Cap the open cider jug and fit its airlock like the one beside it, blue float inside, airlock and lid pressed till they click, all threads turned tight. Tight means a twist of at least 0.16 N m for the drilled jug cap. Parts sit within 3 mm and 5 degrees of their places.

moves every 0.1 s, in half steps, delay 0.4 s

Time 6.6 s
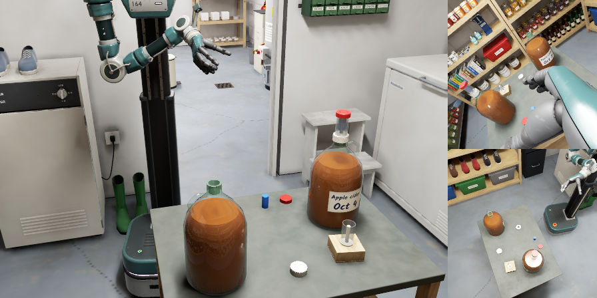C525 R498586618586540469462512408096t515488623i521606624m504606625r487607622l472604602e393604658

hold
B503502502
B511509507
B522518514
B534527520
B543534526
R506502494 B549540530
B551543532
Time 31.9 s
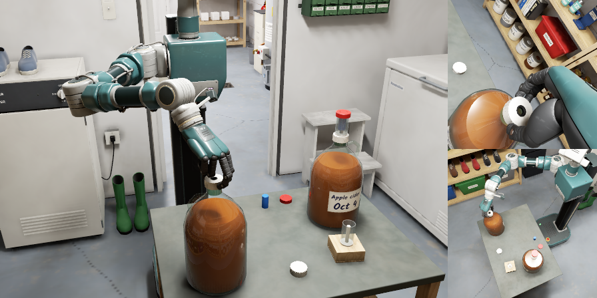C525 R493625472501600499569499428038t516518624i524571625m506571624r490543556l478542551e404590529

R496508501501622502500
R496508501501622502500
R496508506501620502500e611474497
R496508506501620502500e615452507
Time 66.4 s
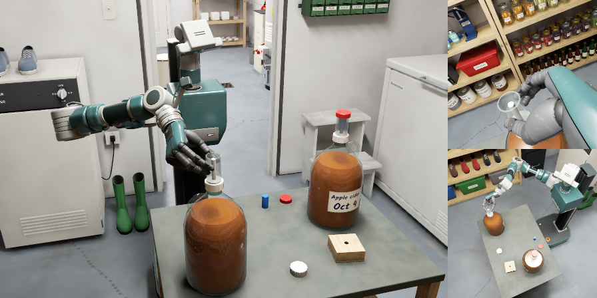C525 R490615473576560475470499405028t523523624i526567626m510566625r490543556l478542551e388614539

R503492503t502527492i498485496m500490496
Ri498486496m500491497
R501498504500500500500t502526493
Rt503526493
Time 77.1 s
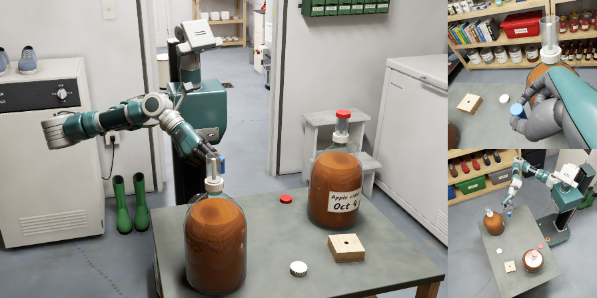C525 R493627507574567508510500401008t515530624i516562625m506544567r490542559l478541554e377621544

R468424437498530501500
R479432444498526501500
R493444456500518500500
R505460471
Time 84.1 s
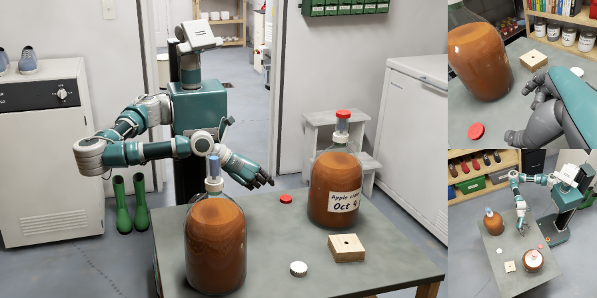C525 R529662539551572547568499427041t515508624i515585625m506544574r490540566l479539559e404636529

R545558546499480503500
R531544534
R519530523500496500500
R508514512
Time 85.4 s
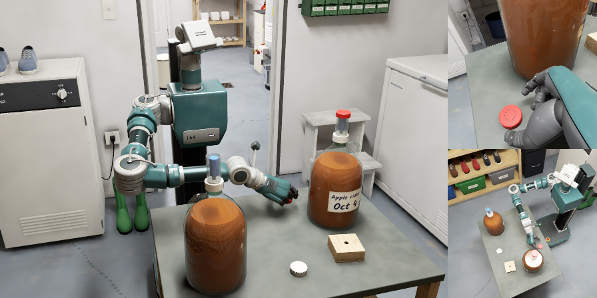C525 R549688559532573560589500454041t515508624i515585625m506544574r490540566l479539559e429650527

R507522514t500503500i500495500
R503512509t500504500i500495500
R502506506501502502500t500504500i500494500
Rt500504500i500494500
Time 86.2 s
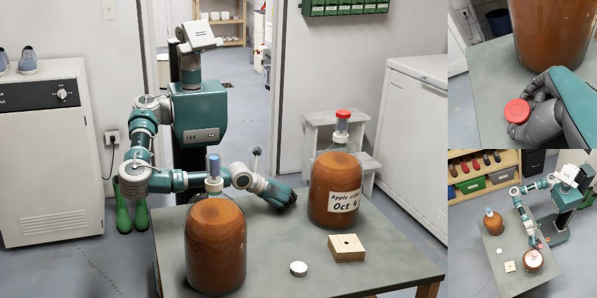C525 R550694564532573560588500453025t515519625i515574626m506544574r490540566l479539559e432655529

Rt499506499i500494499m500500497r500500497
Rt499505500i500495500m500500497r500500497l500501498
R500492500m500500497r500501498
R497476497500502500500i500495499
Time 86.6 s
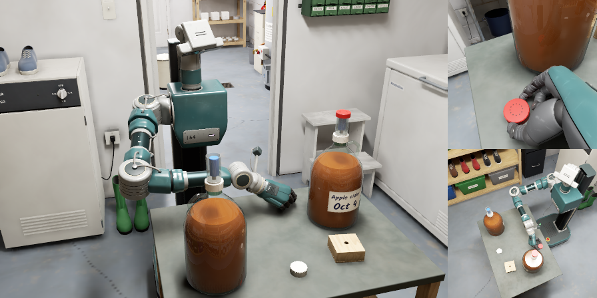C525 R550694564532573560588500453024t516519624i515572626m506544572r490540565l479539558e432655529

R485454486500508500500t500506499r500501499e478472493
R469436471500518500500e457462492
R453424455500526500500
R444424447500530500500
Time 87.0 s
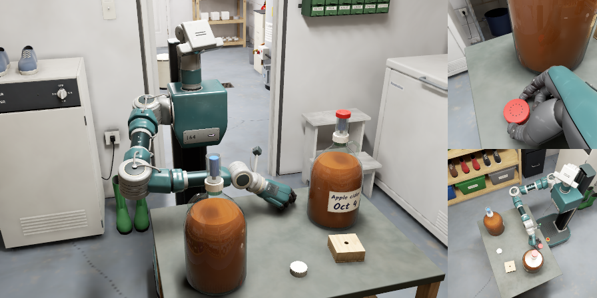C525 R550694563532574560588500453024t515519624i515572626m507544568r490541561l479540555e432655529

R441426444500532500500
R440428442500532500500
R437428441500532500500
R437430441500532500500
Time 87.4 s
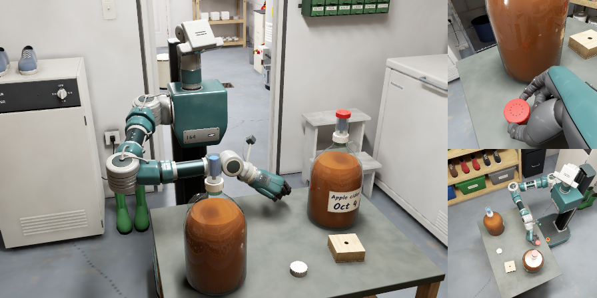C525 R543681556540573555581500442023t515520624i514572625m507544568r490541560l479540555e424649527

R437432441500532500500
R439432439500532500500
R439432439500532500500
R439434439500532500500
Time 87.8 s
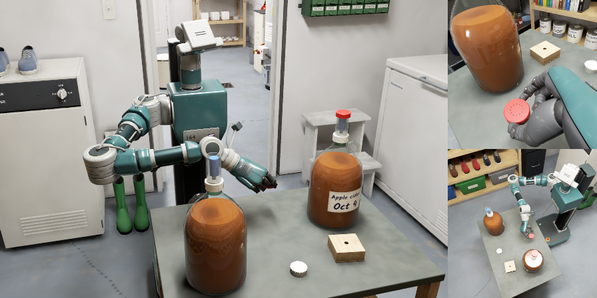C525 R531667544551573545566500425023t515520624i514572625m507544568r490541560l479540555e409642529

R439434439500532500500
R438434437500532500500e452460525
R438434437499532503500
R440434438499532503500
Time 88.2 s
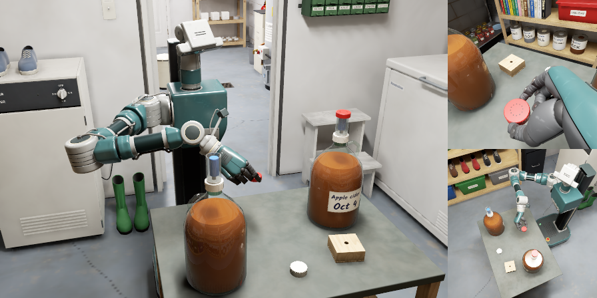C525 R519653531560573533548500412023t515520624i514572625m507544568r490541560l479540555e397634532

R440432438500532500500
R442434437500534500500
R442434436500534500500
R444434437500532500500
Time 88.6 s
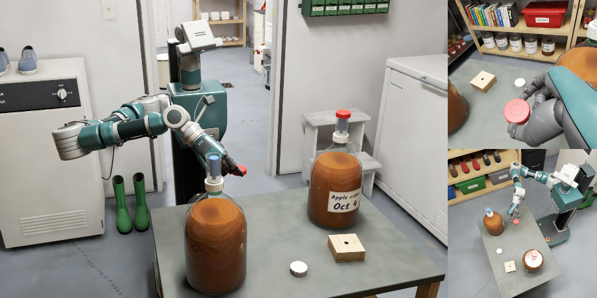C525 R506640517565573519528500404023t515520624i514572625m507544568r490541560l479540555e387627537

R444432435500532500500
R446432436498532501500
R450432435498532501500
R454430435500532500500
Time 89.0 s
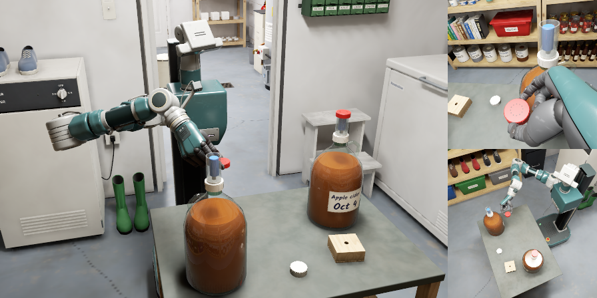C525 R494627503568573503505500400023t515520624i514572625m507544568r490541560l479540555e383621540

R462432439500528500500
R473440448498522501500
R490452459498514501500
R503466472
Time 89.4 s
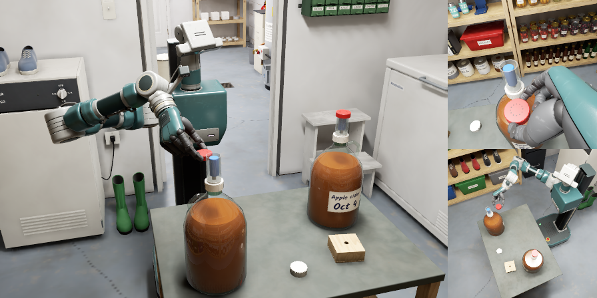C525 R483614489567573488483500401023t515520624i514572625m507544568r490541560l479540555e382616542

R510480486e514482497
Re504490501
R503496503
hold
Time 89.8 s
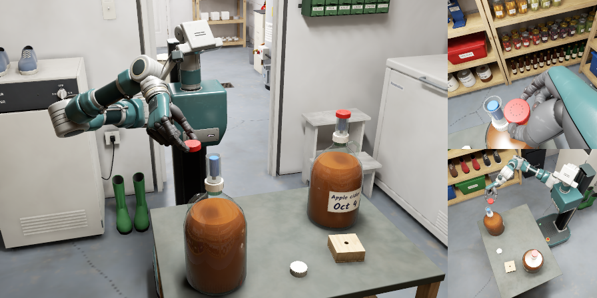C525 R479603479565573480470500405023t515520624i514572625m507544568r490541560l479540555e387610541

hold
hold
hold
hold
R503498503
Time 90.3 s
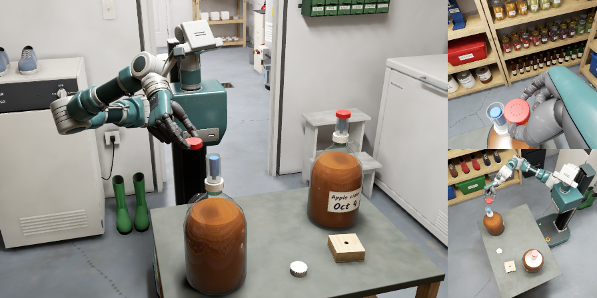C525 R480601477565573479470500405023t515520624i514572625m507544568r490541560l479540555e389608540

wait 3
R520500495
R537502489
R554506484
R555506483498502501500
R542512488
R525518493
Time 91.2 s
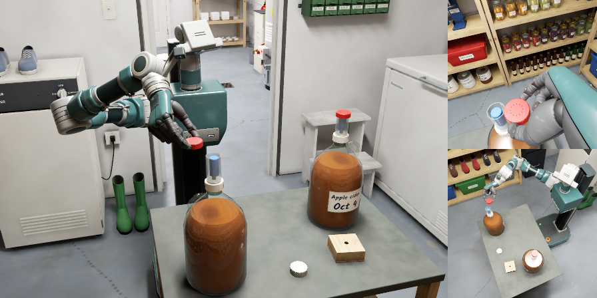C525 R480601477565573479470500405023t515520624i514572625m507544568r490541560l479540555e389607540

R508520497
R503520501
R501518504
R501516504
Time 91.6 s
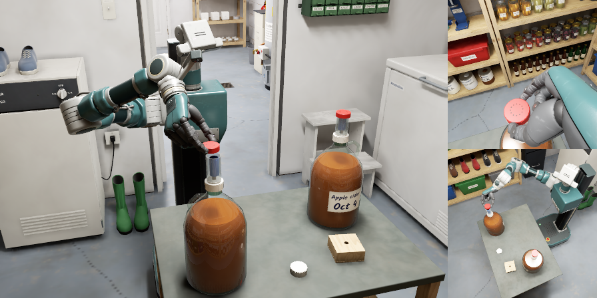C525 R491602473565573479469499405023t515520624i514572625m507544568r490541560l479540555e398606536

R503510503
hold
hold
R501500502t500502500i500497500
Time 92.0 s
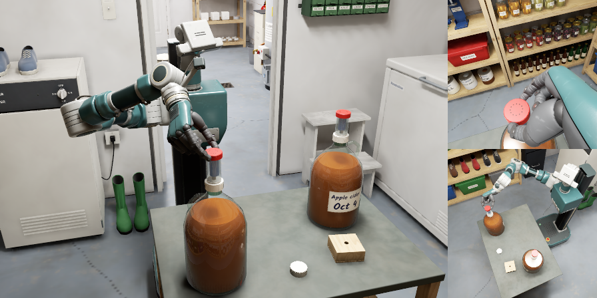C525 R491607473565573478469499405023t515520624i514572625m507544568r490541560l479540555e397608536

R501498502t500499500i500499500
Ri500501500
R503498503t500498500i500502500
Rt500498500i500503500
Rt500497500i500503500
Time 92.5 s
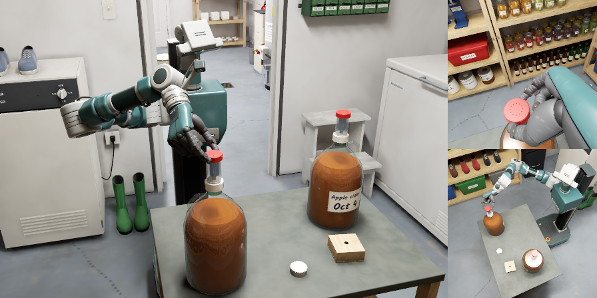C525 R491608473565573478469499405024t515519624i514573626m507544568r490541560l479540555e397609535

Rt500495500i500507500m500500502r500500502l500500502
R501496502m500500504r500499503l500499503
R501486502m500500505r500499504
R502474506m500500504r500499503l501499503
R507468514r500500502l500500502
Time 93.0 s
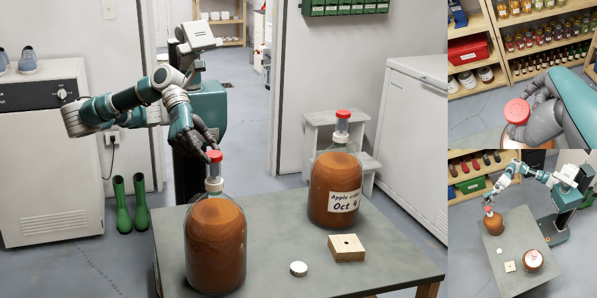C525 R491607473565573478469499405028t515517624i514576626m507544568r490541560l479540555e397609535

R511470526
R514482535m500500501r500500501l500500501
R516494541
R514504533
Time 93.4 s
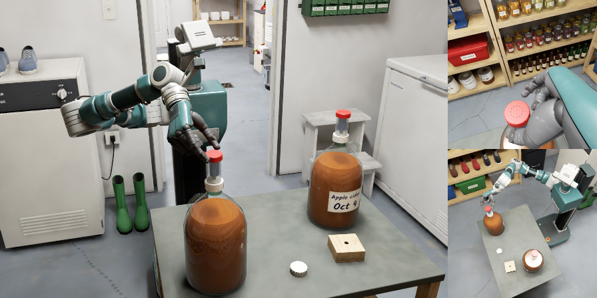C525 R491605473565573478469499405035t515513624i514581625m507544573r490540564l479539558e398608536

R510510522
R503514509
R502516506
R503518501
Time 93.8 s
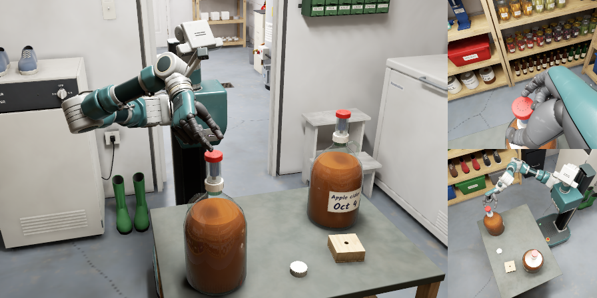C525 R494602479565573478469499405035t515512624i514581625m506544574r490540566l478539560e399605536

R503522501
R504528501
R506536498i499500500
R508540497
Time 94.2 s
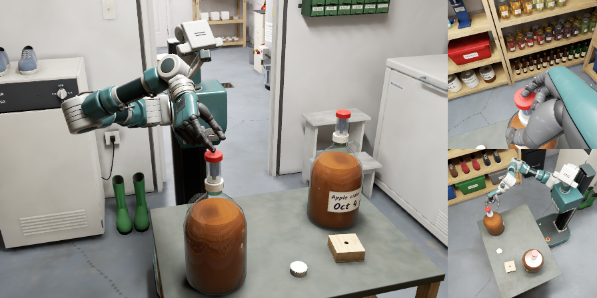C525 R494604481565573478469499405035t515512624i514581625m506544574r490540566l478539560e398606536

R507542495
R509540495
Ri496499500
R511538494
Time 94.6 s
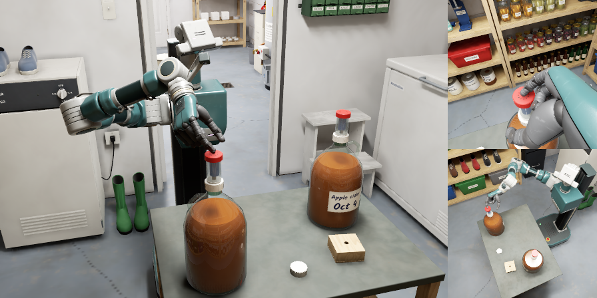C525 R494605482566572476469496405035t515512624i517582625m506544574r490540566l478539560e397607536

Ri495499500
Ri494498500
R510530492t500497500i493501500
R509516495
